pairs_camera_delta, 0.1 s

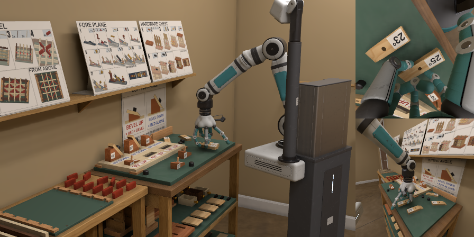R 140 128 2227, 2 98 18, -57 16 -81, 36, tips 0 -17 146, 110 -35 131, 18 24 147, -19 24 146, 20 6 93. Base. Camera 1473, 0 -98 -22

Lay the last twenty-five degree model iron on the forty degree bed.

position x=+0 y=-10 z=-2 grip=-15 thumb thumb_x=+0 thumb_y=+8 thumb_z=-3 index index_x=+2 index_y=-1 index_z=-2 middle middle_x=-1 middle_y=-6 middle_z=-2 ring ring_x=+0 ring_y=-5 ring_z=-2 little little_x=+0 little_y=+0 little_z=+0 | base forward=+0 left=+0 turn_left=+0.0
